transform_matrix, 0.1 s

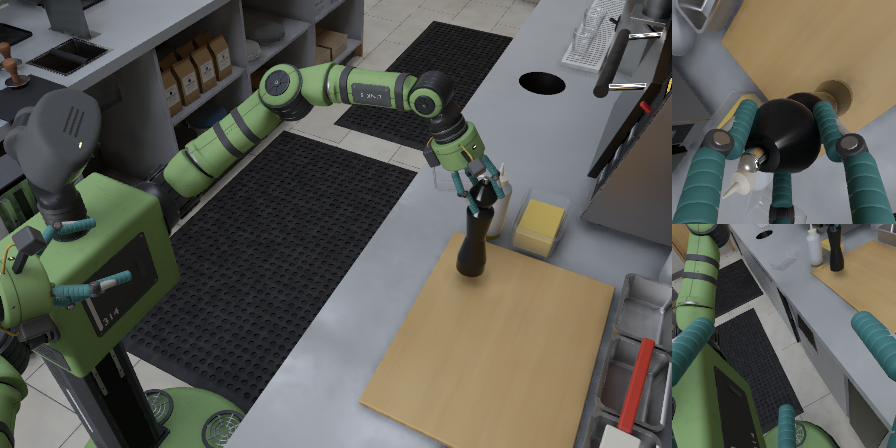R 249 -80 377, 29 91 -29, 94 -22 25, 102. L 627 460 240, 53 7 -84, -30 -92 -27, 50. Camera 790 -414 966, -35 64 -69, 88 48 -1
right matrix: -0.165 0.943 0.290 0.249 0.347 -0.219 0.912 -0.080 0.923 0.251 -0.291 0.377; gripper: 0.102
left matrix: 0.792 -0.301 0.531 0.627 -0.395 -0.916 0.072 0.460 0.465 -0.267 -0.844 0.240; gripper: 0.050

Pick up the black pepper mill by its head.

right matrix: -0.166 0.943 0.288 0.248 0.346 -0.217 0.913 -0.080 0.923 0.251 -0.291 0.378
left matrix: 0.790 -0.289 0.540 0.663 -0.392 -0.916 0.082 0.473 0.471 -0.277 -0.838 0.229; gripper: 0.040
